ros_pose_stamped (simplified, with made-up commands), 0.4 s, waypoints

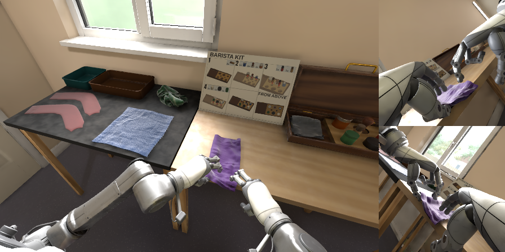R 445 -49 14, 48 30 -83, 70 43 56, 71, tips 12 8 134, 26 95 135, 7 95 135, -11 44 71. L 479 45 31, 53 -38 -76, -61 44 -66, 30, tips 15 -27 134, 25 -73 136, 7 -73 135, -11 -44 72. Base. Head 17 41. Camera 133 25 549, 72 22 -66, 29 -96 0
right_pose: {position: {x: 0.4447, y: -0.0487, z: 0.0139}, orientation: {x: 0.466, y: 0.834, z: 0.259, w: 0.143}}
right_gripper: {position: 0.0707}
right_thumb: {thumb_x: 0.0116, thumb_y: 0.0077, thumb_z: 0.1340}
right_index: {index_x: 0.0256, index_y: 0.0945, index_z: 0.1353}
right_middle: {middle_x: 0.0070, middle_y: 0.0947, middle_z: 0.1353}
right_ring: {ring_x: -0.0107, ring_y: 0.0435, ring_z: 0.0713}
left_pose: {position: {x: 0.4786, y: 0.0450, z: 0.0309}, orientation: {x: -0.428, y: 0.833, z: -0.312, w: 0.158}}
left_gripper: {position: 0.0298}
left_thumb: {thumb_x: 0.0147, thumb_y: -0.0271, thumb_z: 0.1341}
left_index: {index_x: 0.0254, index_y: -0.0729, index_z: 0.1357}
left_middle: {middle_x: 0.0069, middle_y: -0.0732, middle_z: 0.1354}
left_ring: {ring_x: -0.0108, ring_y: -0.0435, ring_z: 0.0717}
base: {forward: 0.0000, left: 0.0000, turn_left: 0.000}
head: {pan: 0.299, tilt: 0.722}

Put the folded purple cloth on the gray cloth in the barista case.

right_pose: {position: {x: 0.4447, y: -0.0485, z: 0.0139}, orientation: {x: 0.464, y: 0.836, z: 0.255, w: 0.142}}
right_gripper: {position: 0.0711}
right_thumb: {thumb_x: 0.0118, thumb_y: 0.0073, thumb_z: 0.1340}
right_index: {index_x: 0.0256, index_y: 0.0947, index_z: 0.1353}
right_middle: {middle_x: 0.0070, middle_y: 0.0949, middle_z: 0.1354}
right_ring: {ring_x: -0.0108, ring_y: 0.0433, ring_z: 0.0705}
left_pose: {position: {x: 0.4776, y: 0.0479, z: 0.0279}, orientation: {x: -0.431, y: 0.841, z: -0.292, w: 0.150}}
left_gripper: {position: 0.0207}
left_thumb: {thumb_x: 0.0151, thumb_y: -0.0315, thumb_z: 0.1331}
left_index: {index_x: 0.0254, index_y: -0.0687, index_z: 0.1347}
left_middle: {middle_x: 0.0069, middle_y: -0.0692, middle_z: 0.1354}
left_ring: {ring_x: -0.0109, ring_y: -0.0435, ring_z: 0.0711}
base: {forward: -0.0002, left: 0.0003, turn_left: 0.000}
